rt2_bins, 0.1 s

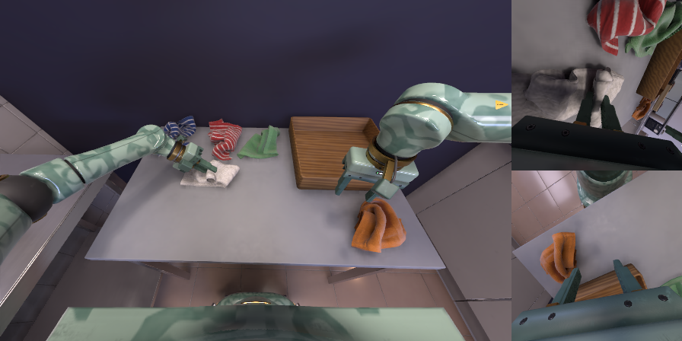R 363 -237 980, -1 0 -100, 27 96 0, 60. L 544 165 835, -1 -70 -71, 0 -71 70, 16. Base. Head 0 52. Camera 153 0 1337, 62 0 -79, 0 -100 0

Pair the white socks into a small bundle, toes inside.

0 128 128 128 128 128 128 117 128 128 129 128 128 128 199 128 128 128 128 128
